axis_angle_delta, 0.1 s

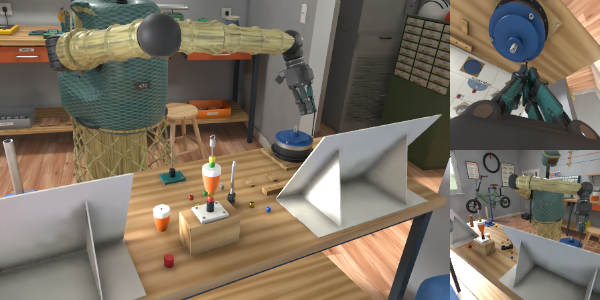R 673 392 177, 45 8 -89, -16 99 0, 3. Camera 1502 -578 613, -72 54 -44, 58 81 5

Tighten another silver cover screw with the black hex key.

position: 0.0 0.0 -0.1; rotation: -0.04 0.88 0.47 0.4; gripper: 0.0
